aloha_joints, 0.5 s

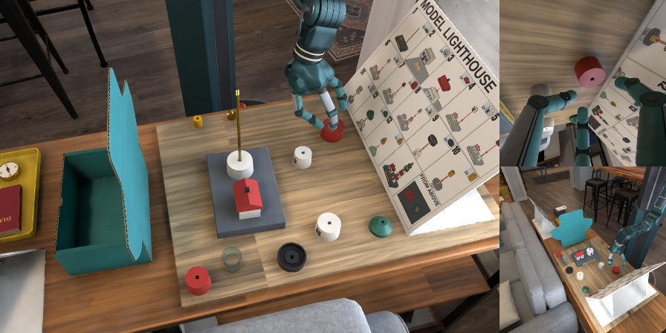R joints 58 7 86 -18 -86 -62, 312 -346 81, 48 -18 -86, 87 21 44, 53, tips 0 -20 153, 56 32 153, -17 10 152. Torso joints 788. Base. Camera 343 -1026 792, -18 57 -80, 96 29 -1
[1.010, 0.130, 1.508, -0.312, -1.507, -1.084, 0.36, 0.000, -0.020, 0.153, 0.056, 0.032, 0.153, -0.017, 0.010, 0.152, 0.788, 0.000, 0.000, 0.000]

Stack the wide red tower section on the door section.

[1.004, 0.132, 1.423, -0.315, -1.430, -1.053, 0.37, 0.000, -0.020, 0.153, 0.057, 0.033, 0.153, -0.017, 0.010, 0.152, 0.788, 0.000, 0.000, 0.000]
